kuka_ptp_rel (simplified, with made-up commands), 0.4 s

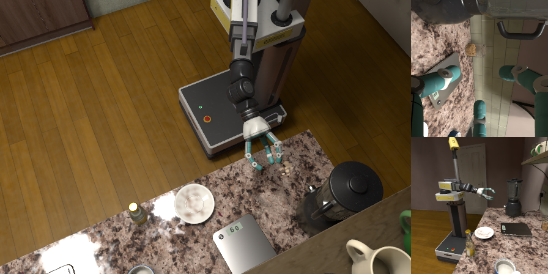R joints -60 32 71 53 -34 -27, 332 701 238, 3 94 -34, 53 27 81, 58, tips 0 -37 147, 32 18 146, -32 19 147. Torso joints 751. Camera 720 966 1268, -21 -38 -90, -90 44 3

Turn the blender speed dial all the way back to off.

PTP_REL {A1 -10.09, A2 -10.5, A3 -11.6, A4 11.71, A5 12.27, A6 10.59}
